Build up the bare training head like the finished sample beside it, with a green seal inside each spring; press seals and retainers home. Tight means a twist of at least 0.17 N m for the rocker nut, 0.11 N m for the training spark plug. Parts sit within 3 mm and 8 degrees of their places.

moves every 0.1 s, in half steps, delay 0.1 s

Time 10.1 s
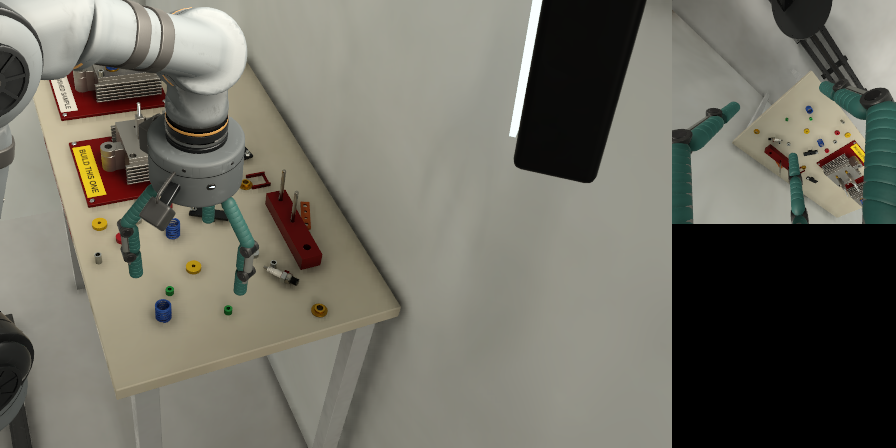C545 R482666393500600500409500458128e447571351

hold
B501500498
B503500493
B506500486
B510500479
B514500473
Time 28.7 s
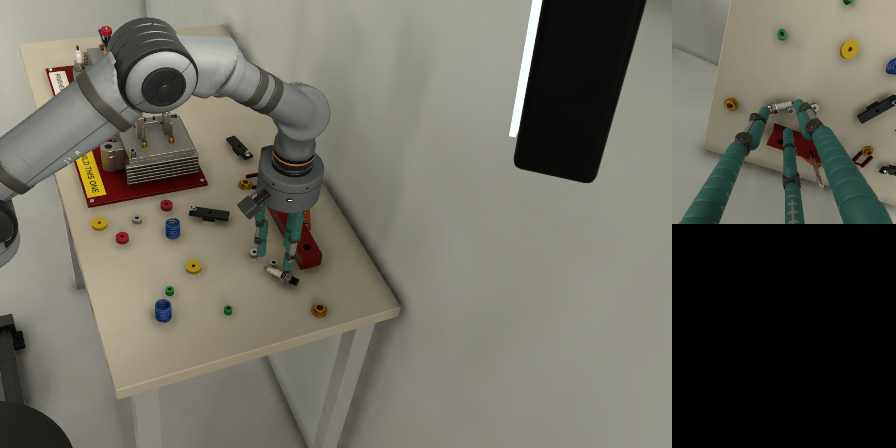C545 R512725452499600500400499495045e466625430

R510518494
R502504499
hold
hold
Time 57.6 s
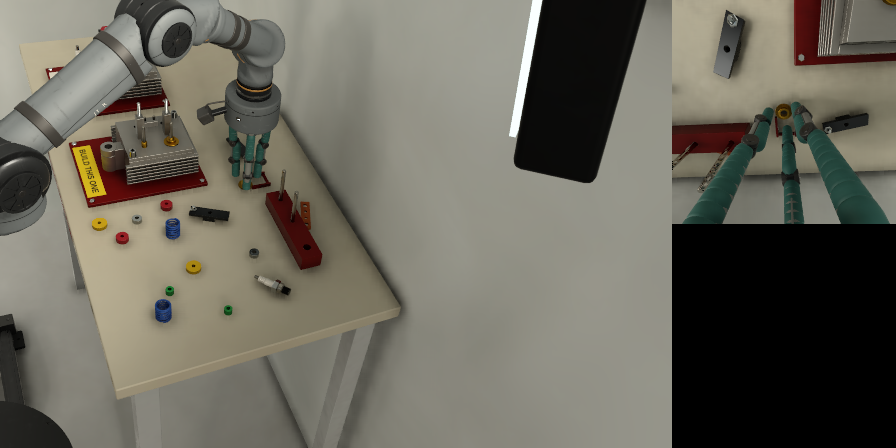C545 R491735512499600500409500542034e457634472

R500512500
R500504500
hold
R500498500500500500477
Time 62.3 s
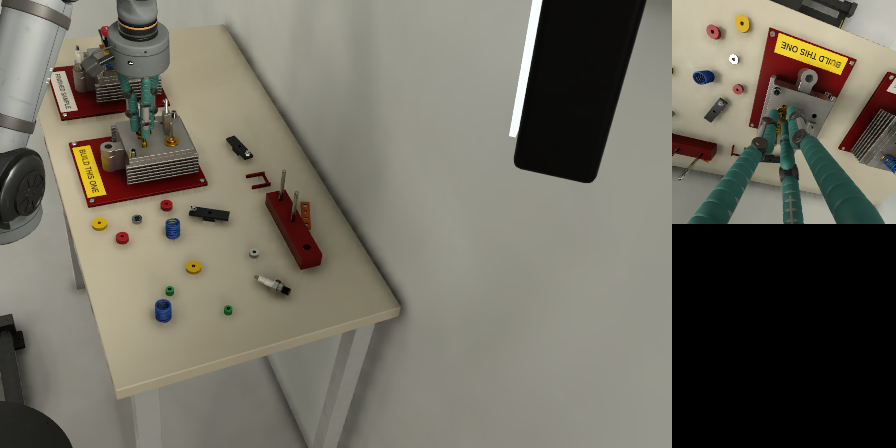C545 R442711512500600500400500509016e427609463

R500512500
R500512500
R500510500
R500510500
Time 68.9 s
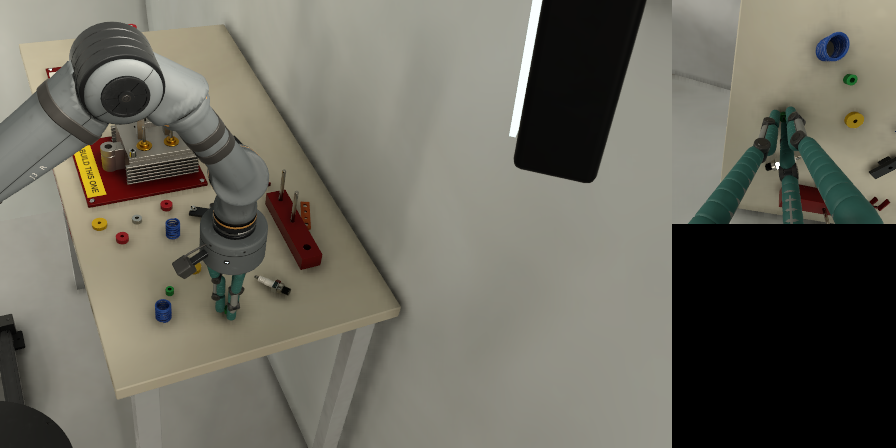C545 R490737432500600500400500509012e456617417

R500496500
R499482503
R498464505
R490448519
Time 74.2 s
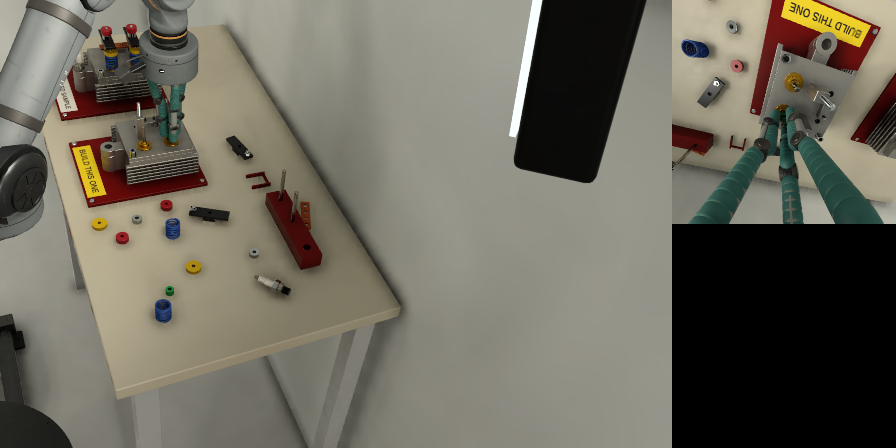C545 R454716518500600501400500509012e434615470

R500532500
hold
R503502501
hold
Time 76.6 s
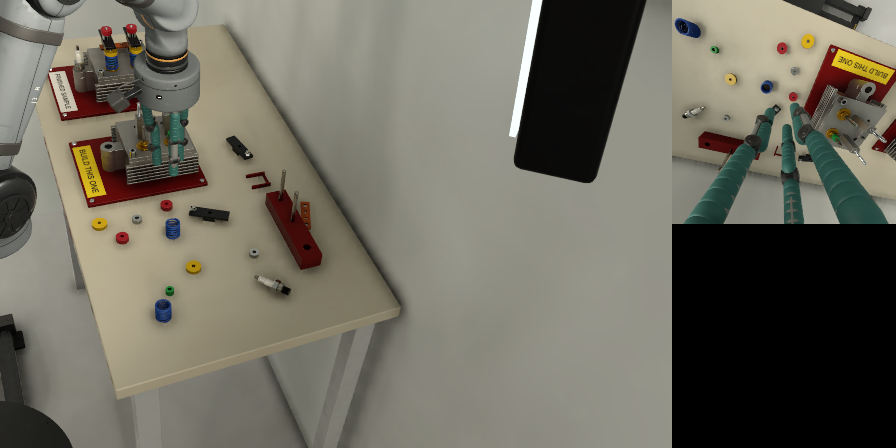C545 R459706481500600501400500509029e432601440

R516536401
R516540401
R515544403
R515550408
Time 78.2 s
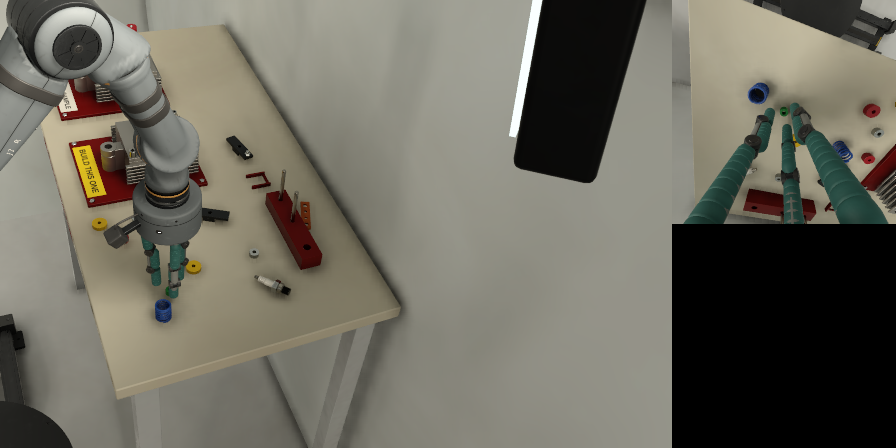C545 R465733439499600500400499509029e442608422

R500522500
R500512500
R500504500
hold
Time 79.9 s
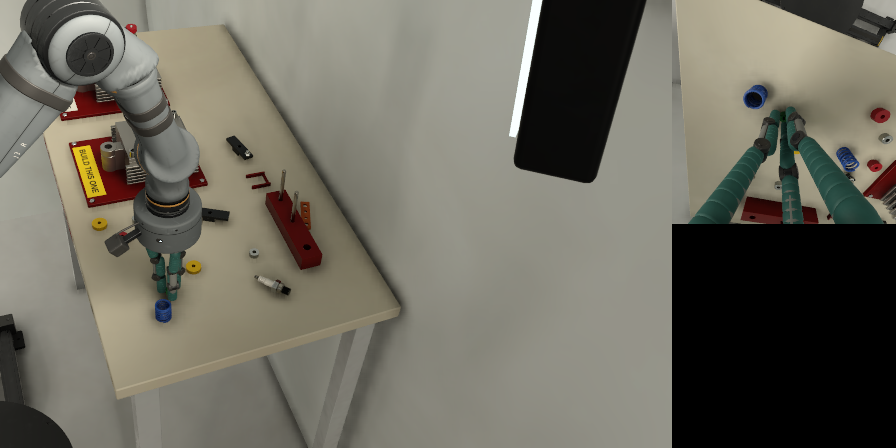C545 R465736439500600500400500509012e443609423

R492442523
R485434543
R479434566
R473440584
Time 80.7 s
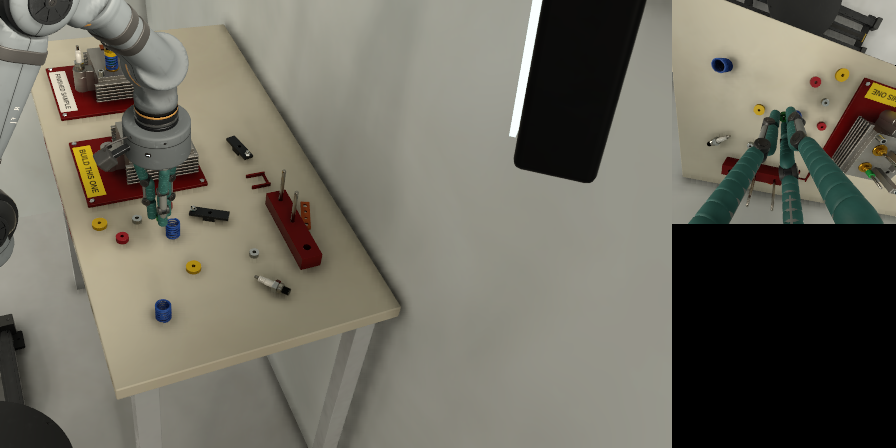C545 R457712465500600500400500509012e430599432

R466470604
R466474604
R466478604
R466480604
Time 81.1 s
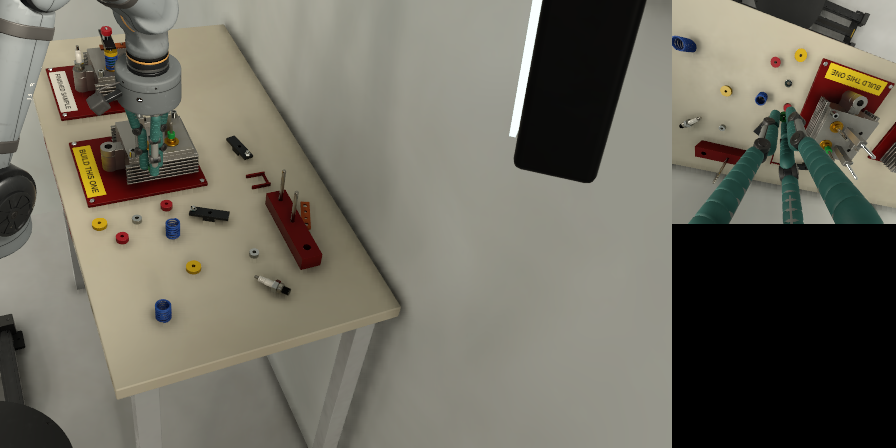C545 R450705488500600499400500509012e428600445

R470488596
R474494586e494522561
R479502566e495522547
R484510547
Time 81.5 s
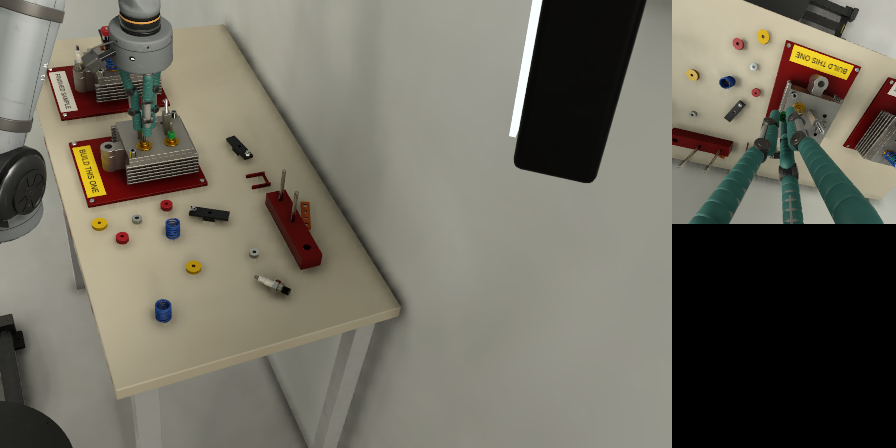C545 R444703508500600499400500509012e427604459

R491512525
R497510508
hold
hold
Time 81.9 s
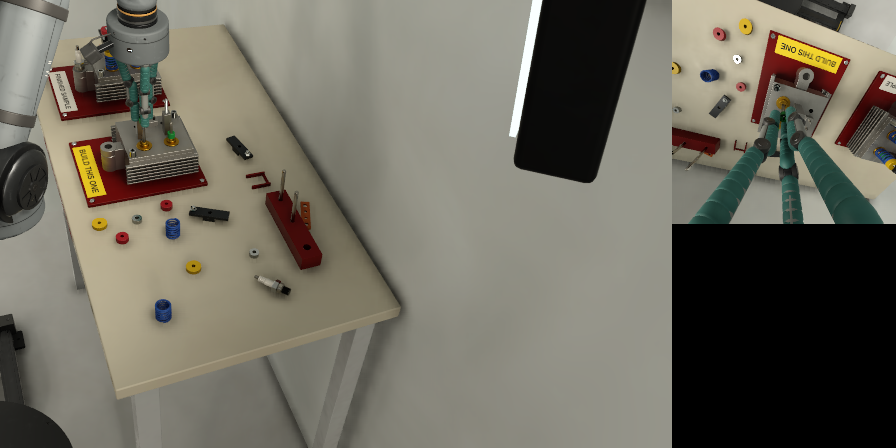C545 R442705513500600500400500509012e426606462

hold
hold
R500502500
R502506499
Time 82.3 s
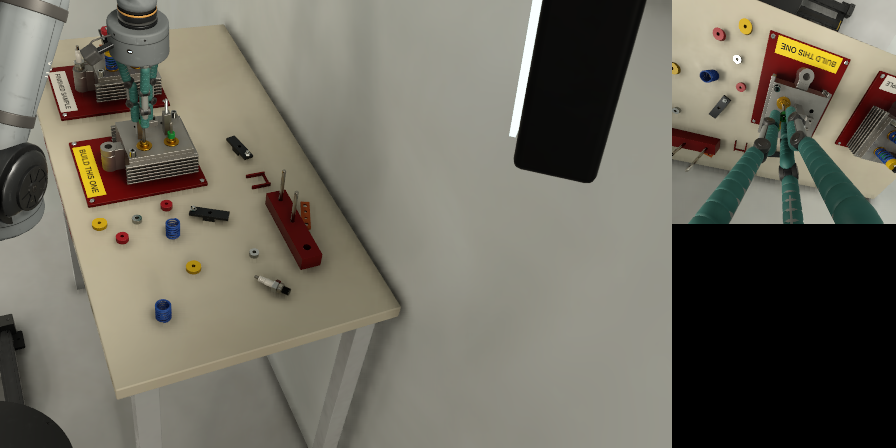C545 R442705512500600500400500509012e426606462

R499510498
R499510498
R500510500
R500512500
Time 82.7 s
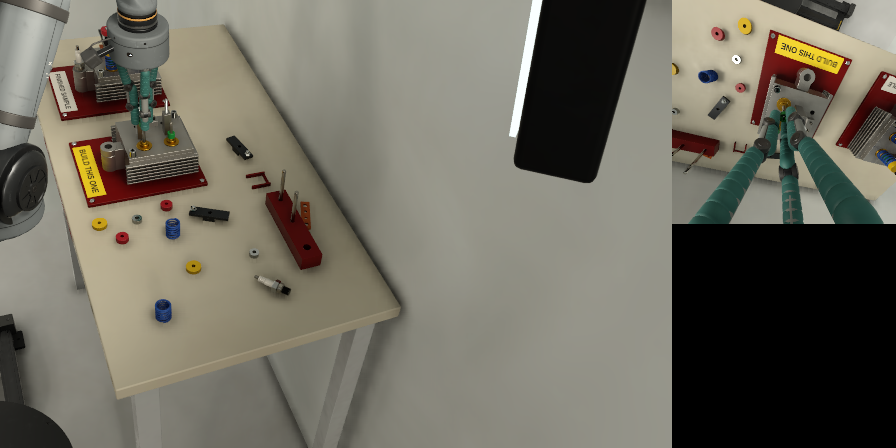C545 R442707512500600500400500509012e427606462

R500512500
R500512500
R500510500
R500512500
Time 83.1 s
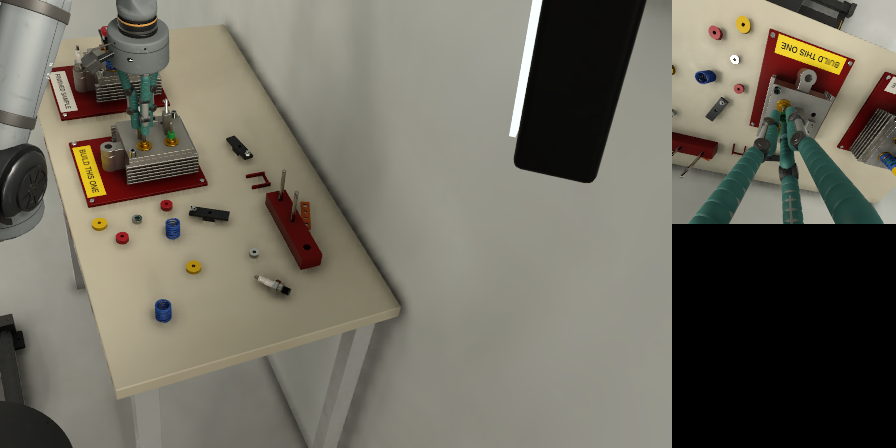C545 R442710512500600500400500509012e427607463

R500512500
R500512500
R502510499
R502510499
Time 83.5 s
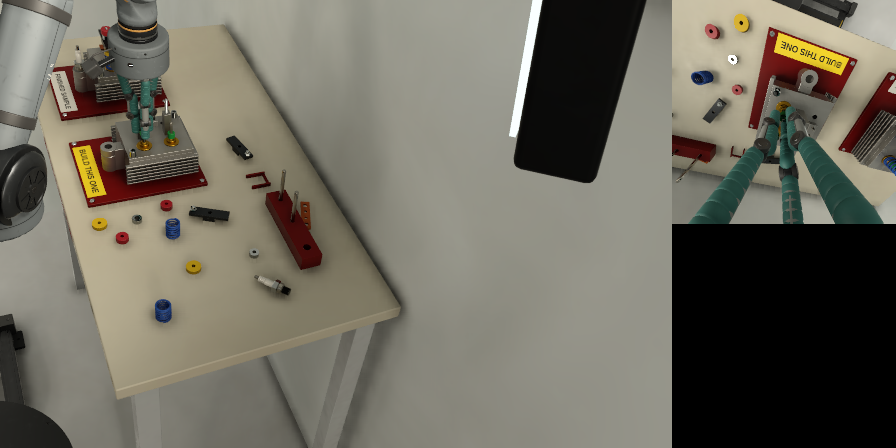C545 R442712512500600500400500509012e427608464

R500512500
R500512500
R500512500
R500512500
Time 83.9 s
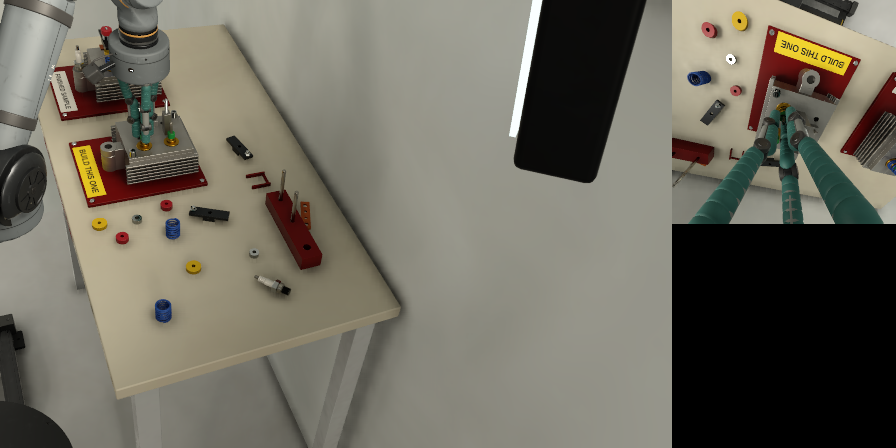C545 R442715512500600500400500509012e428609465

R500512500
R500512500
R500516500
R500520500
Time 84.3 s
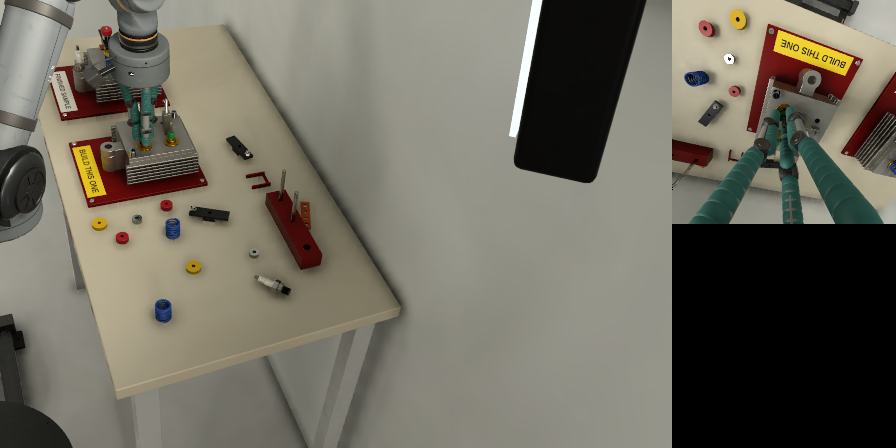C545 R442716512500600500400500509012e428610465

R500526500
R500530500
R503502503
R503502501
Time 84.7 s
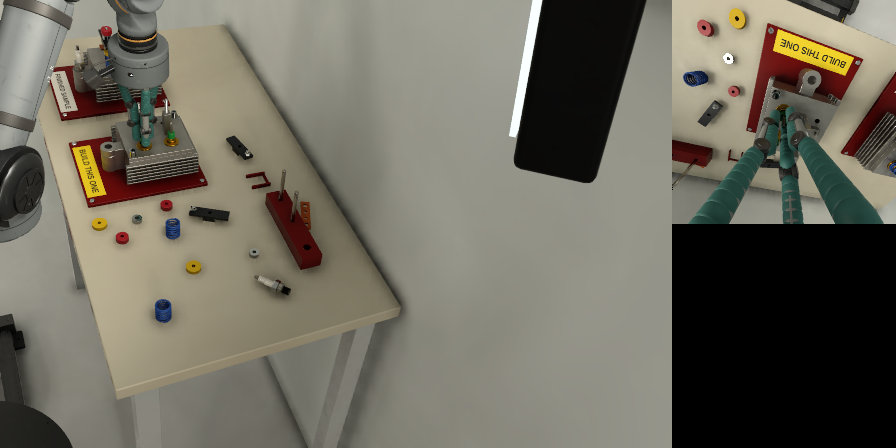C545 R442716512500600501400500509012e428610465

hold
hold
hold
hold
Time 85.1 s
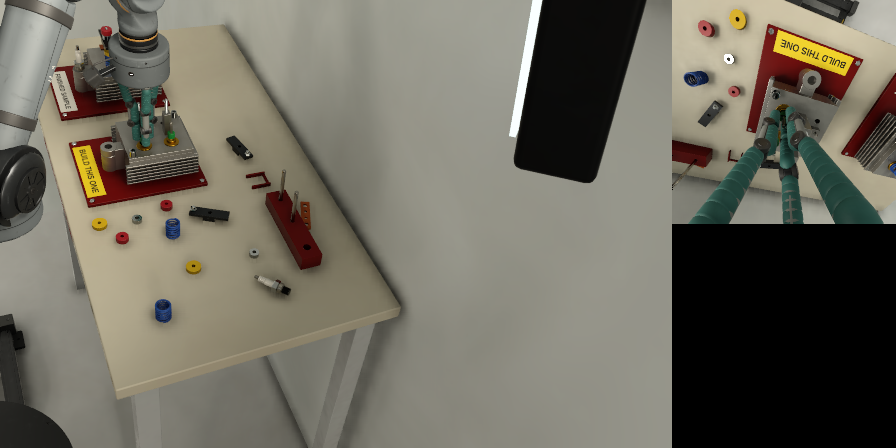C545 R442716512500600500400500509012e428610465

R501500502
hold
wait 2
R500500500500500500510
R500500500500500500509
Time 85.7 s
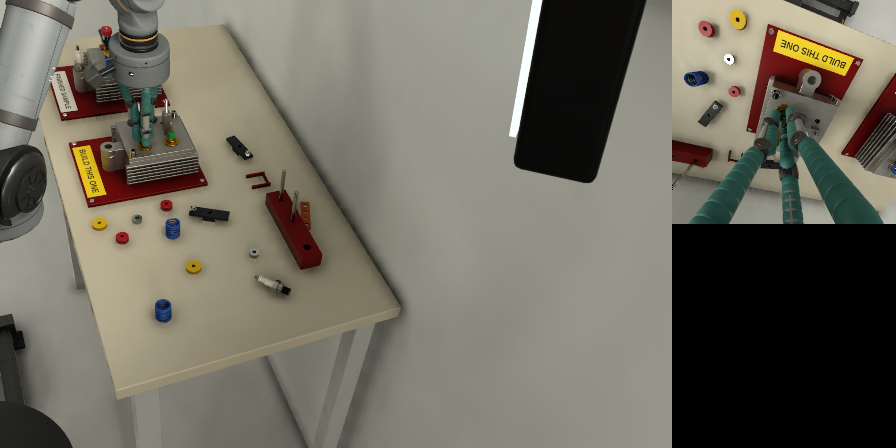C545 R442716512500600500400500509013e428610465

hold
hold
R500500500
R500486500
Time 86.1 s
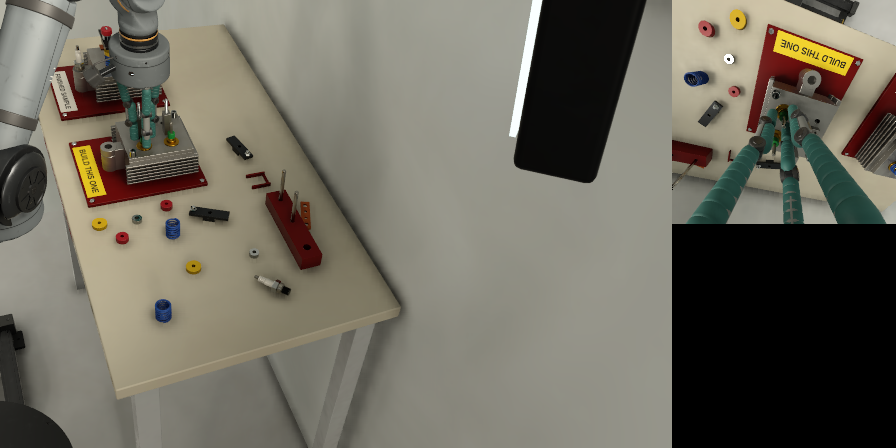C545 R442716512500600500400500509021e428610465

R502468499
R507456484
R516454465500500500520
R530470441
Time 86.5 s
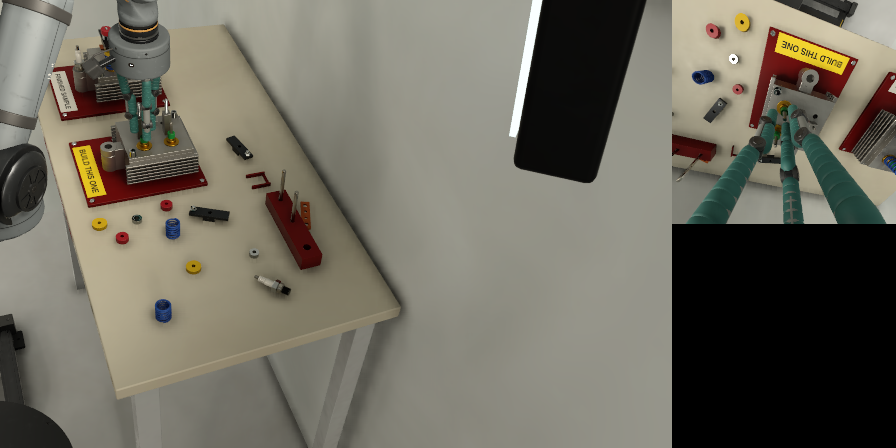C545 R443709510500600500400500509021e427605460

R541492419
R545512409
R545522409
R543532414
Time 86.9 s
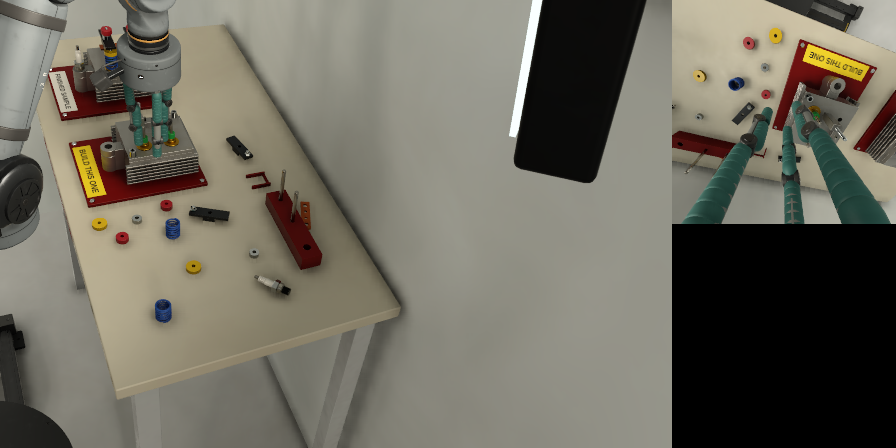C545 R451708493500600500400500509041e431602447

R543542418
R536552429
R527556444
R517552463
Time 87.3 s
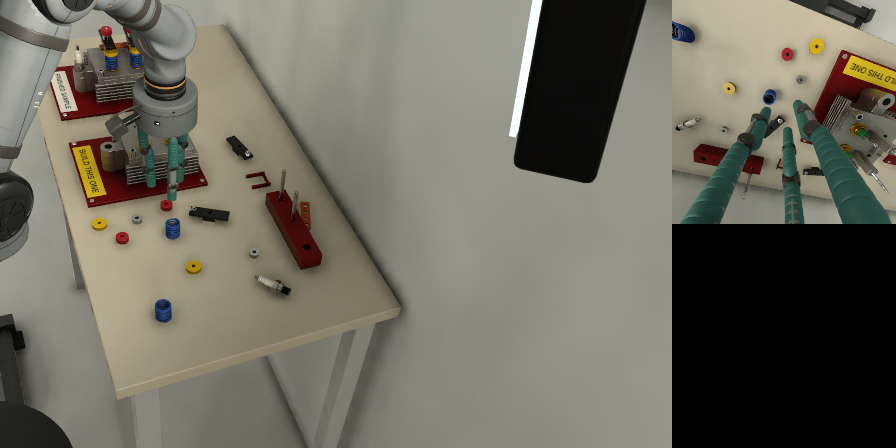C545 R459718477499600500400499509041e436604441

R510544481
R505530491
hold
hold
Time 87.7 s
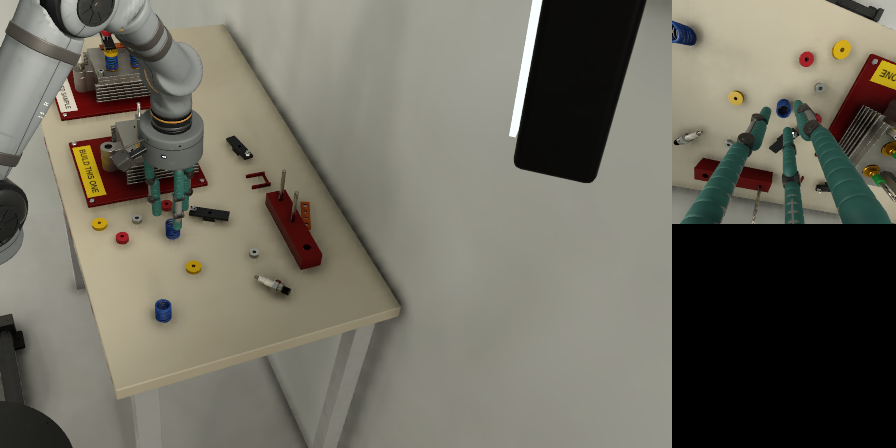C545 R461726472499600500400499509041e439607442

hold
hold
R499518503
R499536503
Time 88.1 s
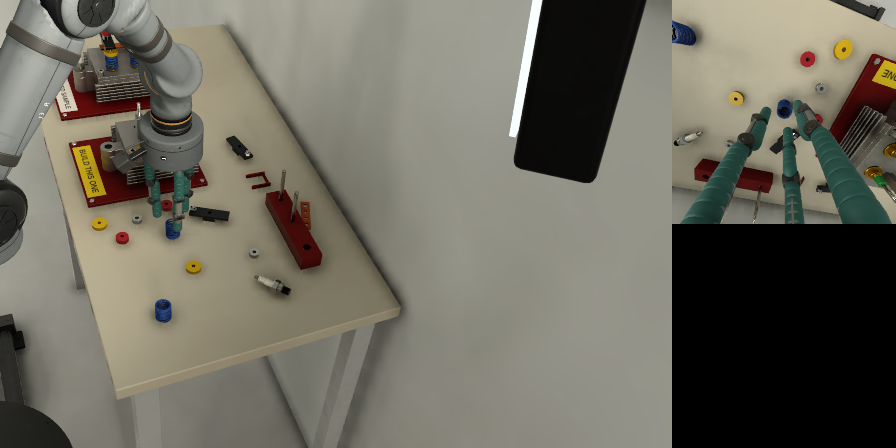C545 R461726473500600500400500509041e439608443

R498540501
R500530500
R500516500
R500506500
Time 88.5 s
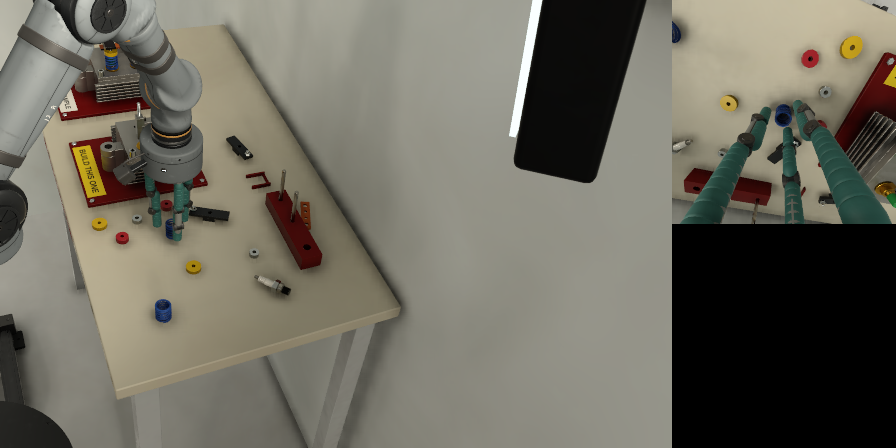C545 R461733473499600500400499509041e441611446

hold
R500500500500500500476
hold
hold
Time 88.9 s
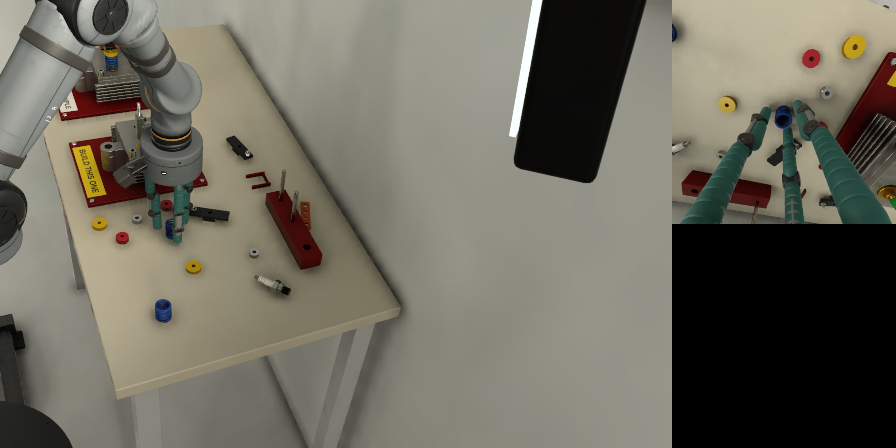C545 R461734473499600500400500509040e441612446

hold
hold
hold
hold
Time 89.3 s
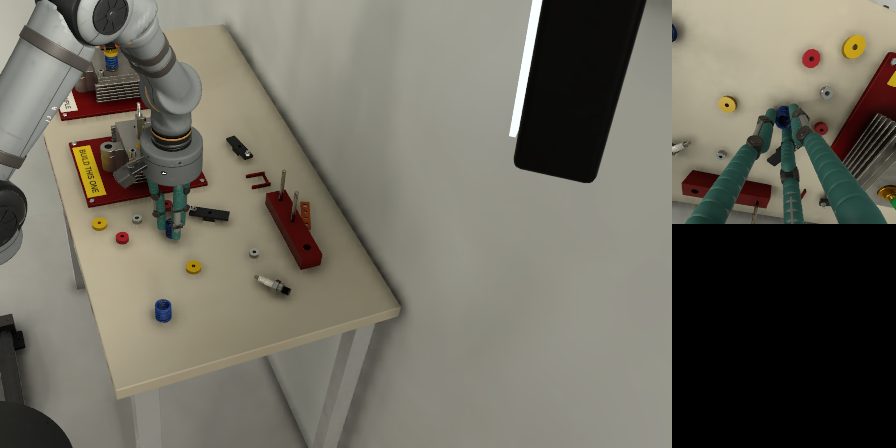C545 R461734473500600500400500509025e441612446

hold
hold
R500498500
R500494500
R499478503
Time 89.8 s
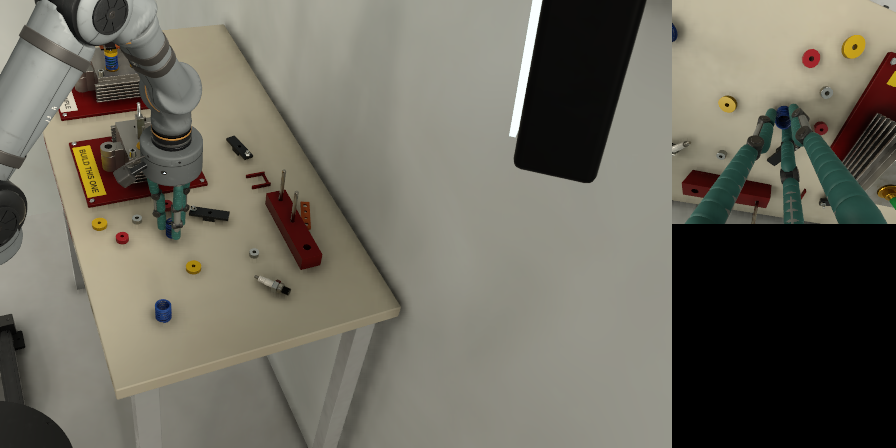C545 R461733473500600500400500509024e441611446

R499458507
R495440519
R493432537
R490430562e478486509
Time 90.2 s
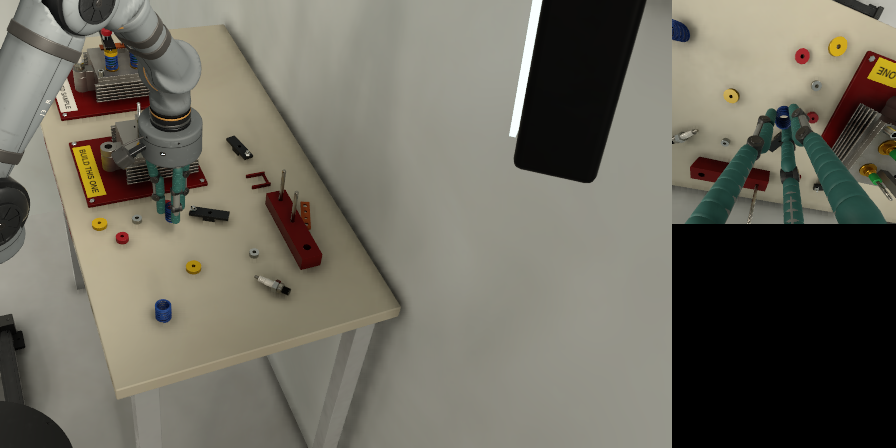C545 R460723476500600500400500509024e438607443

R487432581
R483440591
R483448597
R483456604
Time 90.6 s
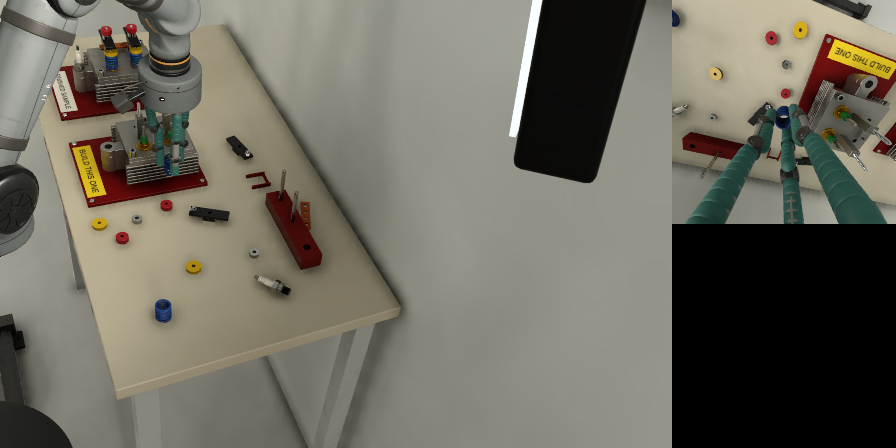C545 R457708495499600500400500509024e433605451

R483462604
R482476595
R485492581
R492516551
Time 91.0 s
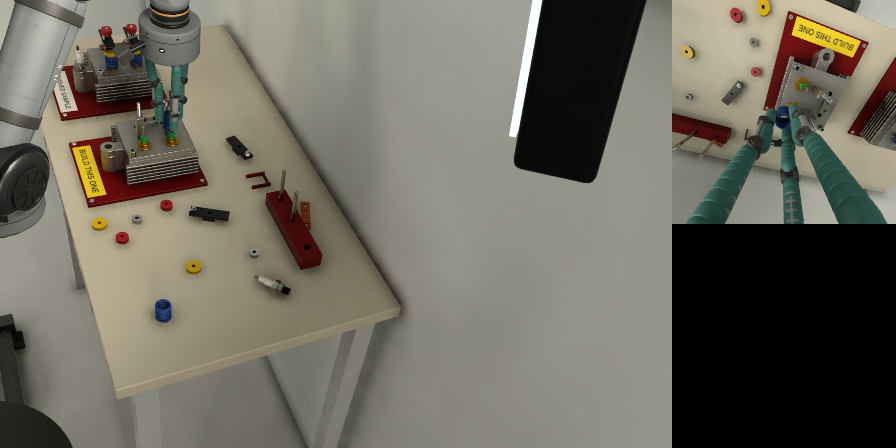C545 R454703516499600499400499509024e432608466

R499536518
R500532500
R501516497
R500506500
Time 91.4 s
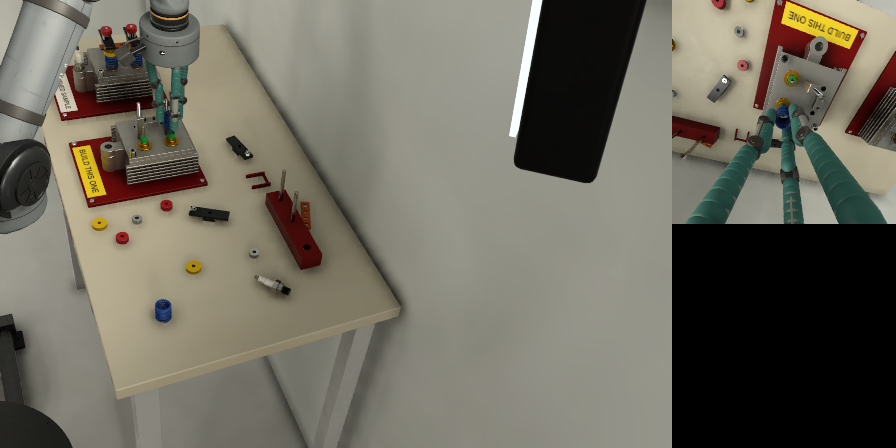C545 R454708518500600500400500509024e433611468

hold
hold
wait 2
R499502498
R499506496
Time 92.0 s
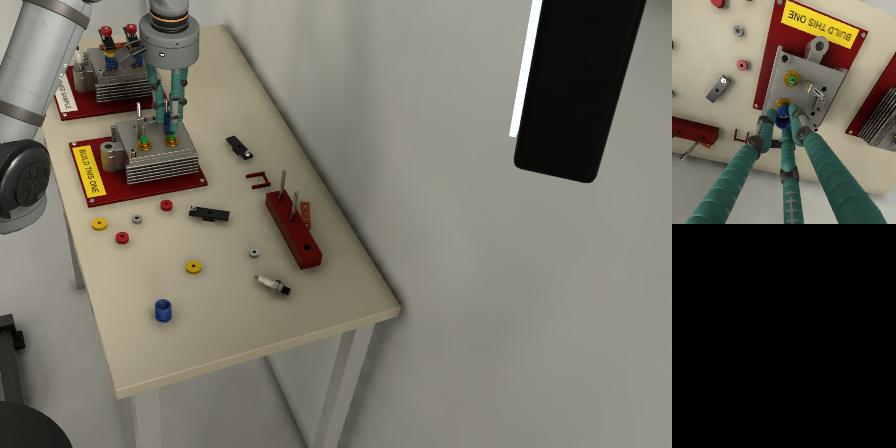C545 R454709518500600500400500509024e433611468

R499510496
R499512498
R500512500
R500512500
